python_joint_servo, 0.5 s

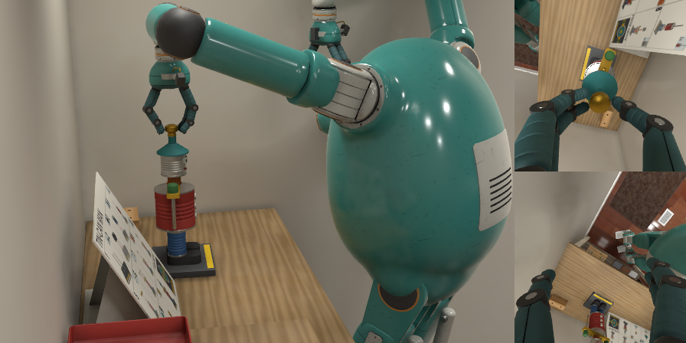R joints -25 145 58 117 -44 77 67, 308 -182 380, 0 -1 -100, -99 17 0, 126, tips 0 -75 146, 12 74 147, -12 74 147. L joints 112 78 -91 106 -68 87 106, 430 264 330, 1 0 -100, 54 84 0, 32, tips 0 25 145, 12 -24 147, -12 -24 147. Torso joints 486. Base. Camera -818 1646 745, 57 -78 -27, -81 -59 -2
right.servo_j([-0.439, 2.528, 1.019, 2.051, -0.775, 1.350, 1.167])
right.gripper.move(0.126)
right.move_thumb(0.000, -0.075, 0.146)
right.move_index(0.012, 0.074, 0.147)
right.move_middle(-0.012, 0.074, 0.147)
left.servo_j([1.956, 1.362, -1.586, 1.848, -1.193, 1.512, 1.855])
left.gripper.move(0.032)
left.move_thumb(0.000, 0.025, 0.145)
left.move_index(0.012, -0.024, 0.147)
left.move_middle(-0.012, -0.024, 0.147)
torso.move(0.486)
base.move(0.000, 0.000, 0.000)

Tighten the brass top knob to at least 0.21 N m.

right.servo_j([-0.444, 2.530, 1.017, 2.049, -0.775, 1.347, 1.165])
left.servo_j([2.001, 1.361, -1.652, 1.845, -1.170, 1.486, 2.647])
left.gripper.move(0.021)
left.move_thumb(0.000, 0.020, 0.145)
left.move_index(0.012, -0.017, 0.147)
left.move_middle(-0.012, -0.018, 0.147)
